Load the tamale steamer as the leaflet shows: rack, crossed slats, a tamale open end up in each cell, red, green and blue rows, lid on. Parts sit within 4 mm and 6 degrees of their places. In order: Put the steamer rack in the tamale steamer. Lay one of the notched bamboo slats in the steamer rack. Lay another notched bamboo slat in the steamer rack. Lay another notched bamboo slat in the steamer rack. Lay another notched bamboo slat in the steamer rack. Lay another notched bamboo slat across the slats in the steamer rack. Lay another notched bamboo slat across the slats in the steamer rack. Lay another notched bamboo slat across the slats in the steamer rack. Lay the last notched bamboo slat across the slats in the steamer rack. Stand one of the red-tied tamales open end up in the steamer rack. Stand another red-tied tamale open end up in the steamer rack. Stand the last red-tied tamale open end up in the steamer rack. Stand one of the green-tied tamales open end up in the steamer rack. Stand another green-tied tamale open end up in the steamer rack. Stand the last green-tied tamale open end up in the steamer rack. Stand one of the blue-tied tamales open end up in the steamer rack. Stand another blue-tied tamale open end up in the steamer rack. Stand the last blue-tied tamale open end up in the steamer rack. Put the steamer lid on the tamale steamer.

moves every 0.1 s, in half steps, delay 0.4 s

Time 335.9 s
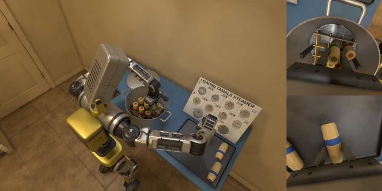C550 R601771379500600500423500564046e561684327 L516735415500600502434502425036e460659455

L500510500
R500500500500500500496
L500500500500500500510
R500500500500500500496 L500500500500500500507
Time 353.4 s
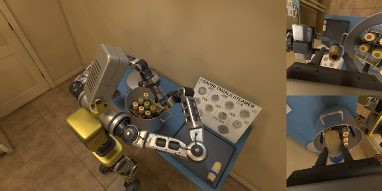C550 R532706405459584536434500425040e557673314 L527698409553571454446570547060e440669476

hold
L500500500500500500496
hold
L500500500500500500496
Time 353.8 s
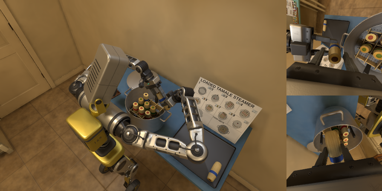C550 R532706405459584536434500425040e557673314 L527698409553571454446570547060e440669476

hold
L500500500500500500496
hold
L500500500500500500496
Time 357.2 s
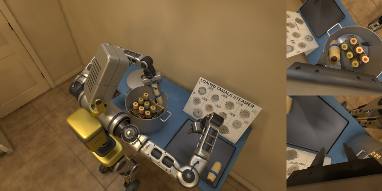C550 R574724360478596518402480492057e546684292 L521703421530592475405528491036e442657470

R556538443487534494500 L491504519505468519500
R556538443487536494500 L491504519505468517500
R554536442489536492500 L491504517506468515500
R554536442490534490500 L491504517508468515500
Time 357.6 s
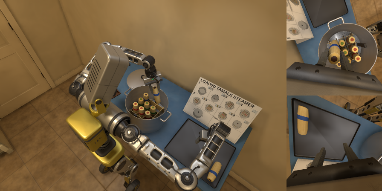C550 R586733348486598512403484519057e544685289 L520704425521596482406515469036e444653467

R557544441490532490500 L491502517508468515500
R554552444491530492500 L491504517508468514500
R537564462495520493500 L491504519508472512500e507484485
R517570481497510495500 L491504519509476510500
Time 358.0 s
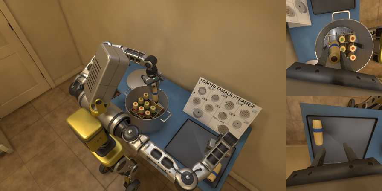C550 R598741335493600506411491545057e544685289 L518705429512599490415505448036e445651464

R507552495 L491502517505484507500
R502526500 L493502515
R500508502
hold
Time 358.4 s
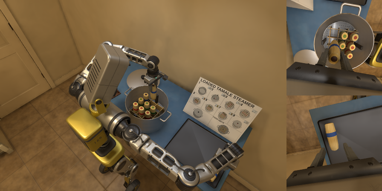C550 R609752324499600501422499563057e545685292 L516706432503600498429500430036e447648461

hold
hold
R498520502 L500534500502500500500
R496540501 L500568498
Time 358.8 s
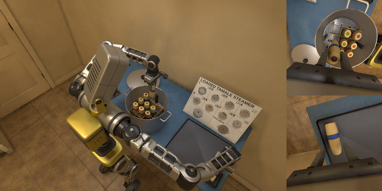C550 R610759323500600500423500564057e547685293 L514706435500600500434500425036e447648461

R498546502 L502586498e515532509
R500538502 L502586500500498500506e515532507
R500528500 L500574500e513530506
R500520500500500500496 L498560500500500500500e511528506
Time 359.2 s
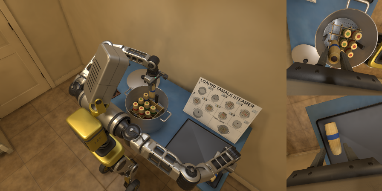C550 R609762323500600500423500564057e547686294 L514711435500600501434501425036e448651462

L500556500e510524504
R500504500500500500496 L500556500
R500500500500500500496 L500546500
R500500500500500500496 L500534500
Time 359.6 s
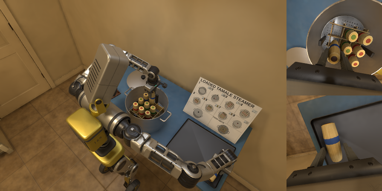C550 R609770324500600500423500564057e549686296 L515729435500600501435500424036e451657463

R500498500500500500496 L500526500
R500498500500500500496 L500520500
R500500500500500500496 L498510500
R500500500500500500496
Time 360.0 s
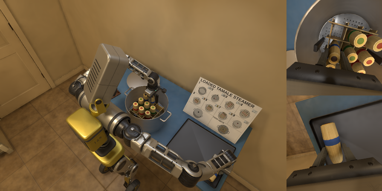C550 R609771324500600500423500564049e549687297 L515739435499600501435500424036e453661464

hold
R500500500500500500496 L500502500500500502510
L500502500500500502507
R500496500500500500506 L500498500
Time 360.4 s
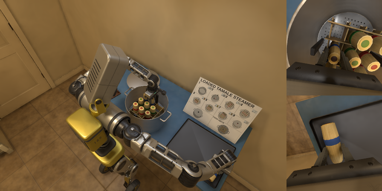C550 R609771324500600500423500564043e549686297 L515743435500600501435501424036e454664464

R500474500 L500476500
R498446502 L500452500500502498500
R488424512502506502500 L500434498499508496500e484468501
R475416526505512505500 L501428496495514495500e479466503
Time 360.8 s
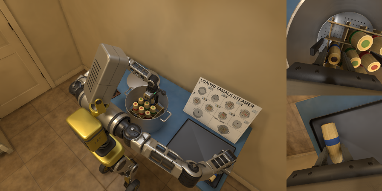C550 R609771324500600500423500564041e549686296 L515743435499600501435500424043e454664464

R460430542507520509500 L503442494491524490500
R449452552508528512500 L503462494492530488517
R446464558508532514500 L503474492492534486500
R446468556508534515500 L506474489491536484500
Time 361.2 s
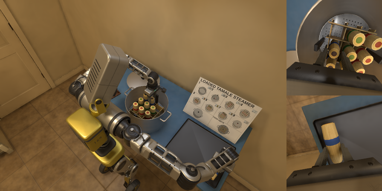C550 R607758325499600501425499566041e546685292 L515732435501600500432501427043e450658464

R448468554507534517500 L506474487491534482500
R448468554507532517500 L504476487493534483500
R448468554507532517500 L504476487495534483500e482502513
R448468554505532517500 L504476487495534481500e482500511
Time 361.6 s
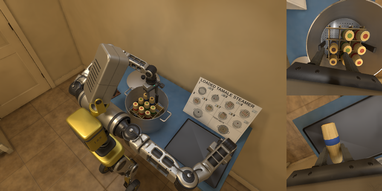C550 R598749335493600507438490578041e544685290 L515724434508599494419503441060e446657467

R448466554505532519500 L505474485495532481500e482506513
R448466554505530519500 L505476485497532479500e484510513
R448466554503530521500 L506476487497532479500
R448466554501530520500 L505476485497532479500
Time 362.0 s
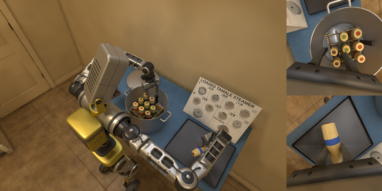C550 R586741348482597516465479591041e544685289 L517718430519597484407513467060e441659472

R448466554501530520500 L505474485498532477500
R448466554503530521500 L505474485500532478500
R449466552500530522500 L504474487502530476500
R451466552500530524500 L505476485502530476500
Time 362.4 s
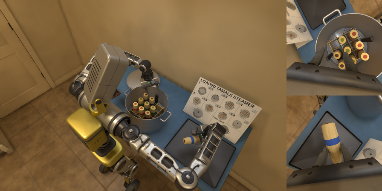C550 R576735358474594522487474596041e544684290 L517714427528593477404525487060e438661474

R450466554500528524500 L505476485502530476500e486510510
R448466554498528524500 L504474487502528476500e486506508
R448466554496528524500 L505474485502528474500
R449466552498528524500 L504474487503528472500
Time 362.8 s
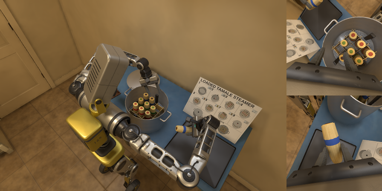C550 R565728370466589530513473596041e546684292 L518708424537588469409541509060e435664477

R449466552498526526500 L504474487505526472500
R449464552496526526500 L505470485507526473500
R448464554494526525500e516486527 L506462479506522479500e497508504
R448464556496524526500e515484529 L504454474503514484500e505492497
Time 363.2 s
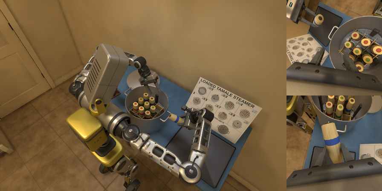C550 R554720382458583536537479591041e549683296 L519703421545581461423557529060e433666478

R448464554496518522500e517484531 L504460478502508490500e505482493
R451468549497512516500 L502474486
R468476535499506508500 L501488494
R483488519
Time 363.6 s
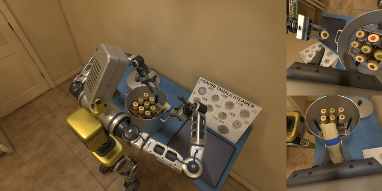C550 R542713394451576543557491582041e552681301 L521696417552573455442568544060e432669480

hold
R500498500
hold
hold
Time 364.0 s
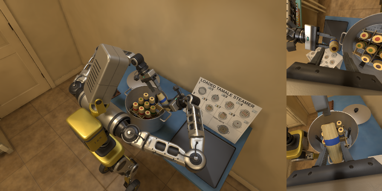C550 R533707404447571546565500576041e555678307 L521690414553571454447571547060e433666478

L512516490
L524532480498500500500
R500500500 L528536478
L523532482
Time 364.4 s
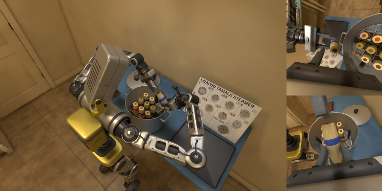C550 R532706405446571546565500576041e555678308 L521690414553571454447571547060e433666478

L517524485
L510516490
L505508495
hold
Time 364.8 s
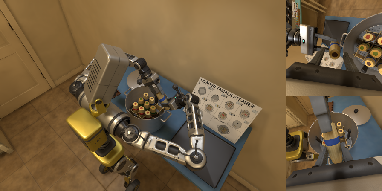C550 R532706405447571546565500576041e555678308 L526696410553570453447571546060e437668477

hold
L500500500500498500496
hold
L500500500500500500496
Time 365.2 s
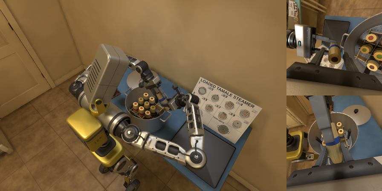C550 R532706405447571546565500576041e556678308 L528699408553570453447571546060e440670476

hold
L500500502500500500496
hold
L500500500500500500496
hold
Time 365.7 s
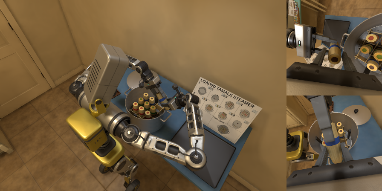C550 R532706405447571546565500576041e556678308 L528699408554570453446571546052e440669476

L500500500500500500496
hold
L500498500500500500496
hold
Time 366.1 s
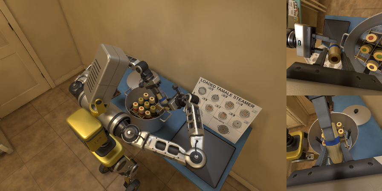C550 R532706405447571546565500576041e556678308 L528699409554570453446571546044e440669476

L500498498500500500496
hold
R500500500500500500517 L500500500500500498496
hold
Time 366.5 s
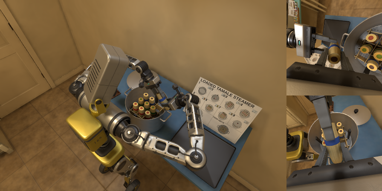C550 R532706405446571546565500576041e555678308 L528699409554570454446571546038e440669476

hold
hold
L500498500500500500496
hold
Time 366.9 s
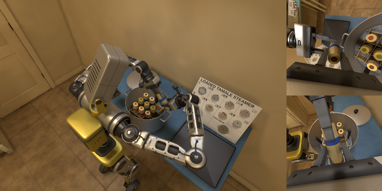C550 R532706405446571546565500576058e555678308 L528699409554570454447571546037e440669476

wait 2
R526484478
R552472458497500495500 L500500502499498504500
R563488450482500477500 L499506508495484517500e505482493
R561514451464500459500 L499510518492468535500e511468486
R558528457458500450500 L498510524491458543500e516464480
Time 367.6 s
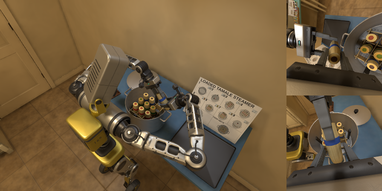C550 R532706405446571546565500576058e555678308 L528699409554571454447571546036e440669476

R560534457456500448500 L496510522492452545500e518460475
R560534455454500448500 L495510519494448546500
R558532457457502452500 L495510519497446544500
R553532460471500467500 L496510522499444542500
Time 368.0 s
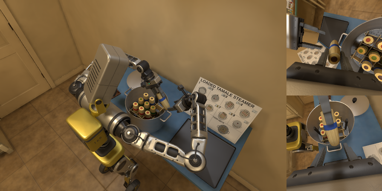C550 R544704395458583536565500576058e555677306 L528700411549576458432564537036e441666474

R548530466487500484500 L496508522502442539500
R530518477495500493500 L497508520504442535500e523466461
L495508519506440534500e525468458
R500500500 L494506521511440532500e528474456
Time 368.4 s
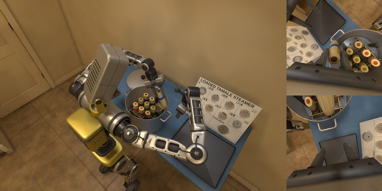C550 R557711386492600506566500575058e557673312 L527702415535589470407537503036e446658468

L494506521511440530500e528480456
L497508520512444526500
L497506520513452520500
L497504518510472512500
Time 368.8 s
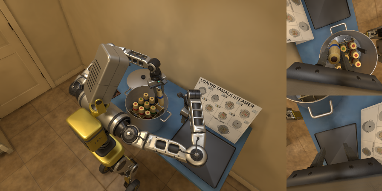C550 R563715381500600500566500575058e556675310 L526704420518597485408511462036e451651460

L500504514505488505500
L501504508
hold
hold
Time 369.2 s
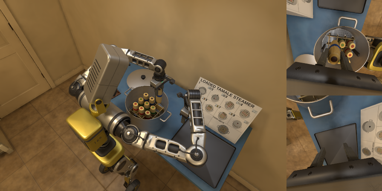C550 R563715381500600500566500575058e556675310 L525706424502600498430500428036e457649451

hold
L500532500500500498500
L500566500e504520511
L500586500e510528510
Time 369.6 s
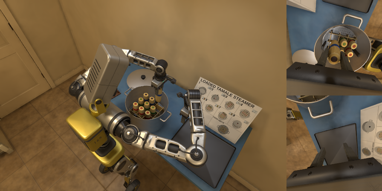C550 R563715381500600500566500575058e556675310 L525707426500600500434500425036e457649451

L500586500e513532508
L500576500
L500560500
L500554500
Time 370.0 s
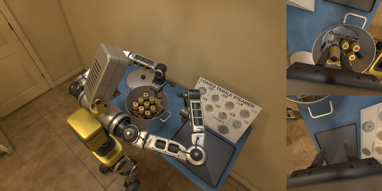C550 R563715381500600500566500576058e556675310 L525716426500600501434501424036e458651452

L500556500
L500548500
L500538500e507512497
L500526500e505506497
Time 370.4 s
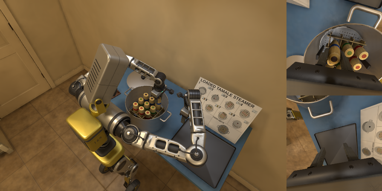C550 R563715381500600500566500576058e556675310 L525731426500600501434501425036e460658454

L500518500502500500510
L498510500502500500507
hold
L500500500
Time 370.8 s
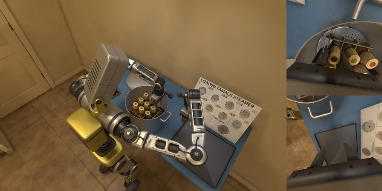C550 R563715381500600500566500575058e556675310 L525742426500600501434501425036e462664454

hold
hold
hold
L500478500
L500454500
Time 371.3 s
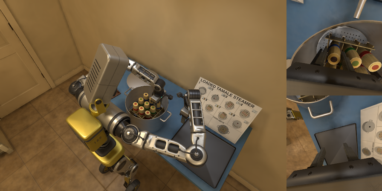C550 R563715381500600500566500575058e556675310 L525743426500600501434501425043e463664453

L500426502
L497410506e480456501
L494404523e473454506
L486414544498500500527e467462517
L480442572e460478532
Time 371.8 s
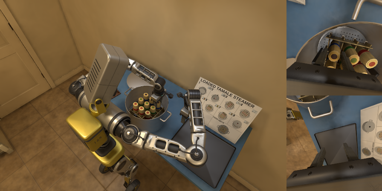C550 R563715381500600500566500575058e556675310 L525739426500600501434501425043e462662454

L474472591e456494541
L471500599e458506546
L469514600e460514544
L471520601e463518540
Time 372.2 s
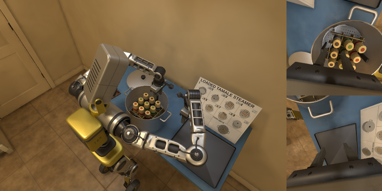C550 R563715381500600500566500575058e556675310 L524719431501600501434501425043e456653455

L471522601e465520537
L471520601e468520533
L471520601e473520528
L471520601
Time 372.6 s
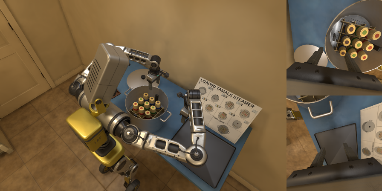C550 R563715381500600500566500575058e556675310 L517718454501600500434501425070e445655467

L471520601
L471522601
L471522599500498502500
L471522599e499528508
